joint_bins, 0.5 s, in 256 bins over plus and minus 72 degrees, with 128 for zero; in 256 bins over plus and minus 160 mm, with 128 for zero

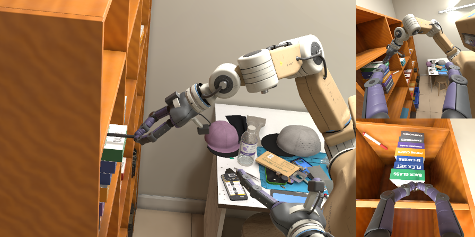R joints 147 7 -115 77 -67 15 70, 545 -128 309, 74 2 -67, -2 100 0, 0, tips 0 -8 145, 0 9 146. L joints 92 62 -31 128 -39 28 -151, 271 111 405, 15 -99 -7, -98 -14 -13, 126, tips 0 75 146, 0 -74 147. Torso joints 754. Camera 489 973 1066, -2 -84 -54, -100 -4 9

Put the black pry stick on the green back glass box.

114 110 112 80 133 147 105 0 128 128 128 128 128 128 128 128 128 128 128 128 128 255 128 128 128 128 128 128 128
